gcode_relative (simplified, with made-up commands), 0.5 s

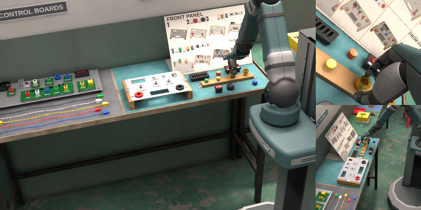R 21 -537 48, 0 0 -100, -10 -99 0, 21, tips 15 22 124, 15 72 125, 6 43 74. Base. Camera 742 1171 1117, -16 -81 -56, -97 24 -6

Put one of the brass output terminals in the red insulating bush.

G91 G1 X0.0 Y0.4 Z-0.1 A0.0 B0.0 C0.0 S12.0
M100 (thumb) 0.1 4.3 0.0
M100 (index) 0.2 -2.5 0.1
